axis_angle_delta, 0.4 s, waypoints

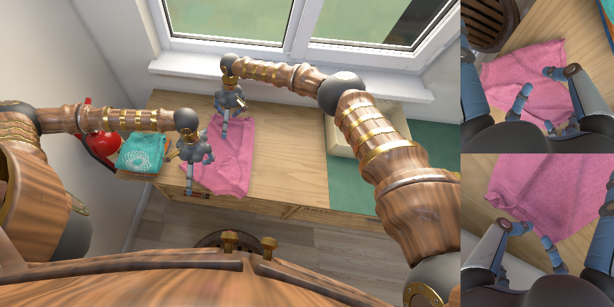R 744 118 900, -1 3 -100, 0 100 3, 30, tips 0 -25 179, 146 0 158, 0 25 179, -144 0 160. L 462 208 911, 1 0 -100, 0 100 0, 36, tips 0 28 179, 146 0 158, 0 -28 179, -145 0 159. Base. Camera 102 12 1705, 46 7 -88, 15 -99 0

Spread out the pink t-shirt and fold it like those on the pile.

right position: 0.0 7.2 -0.9; rotation: 0.98 -0.21 -0.01 2.0; gripper: 3.1; thumb: 0.0 -0.1 0.0; index: 0.0 0.0 0.0; middle: 0.0 0.0 0.0; ring: -0.3 0.0 -0.3
left position: 0.3 6.8 -1.6; rotation: 0.63 0.68 0.36 0.2; gripper: 3.6; index: 0.0 0.0 0.0; middle: 0.0 0.0 0.0; ring: -0.2 0.0 -0.1
base: 0.0 0.0 0.0
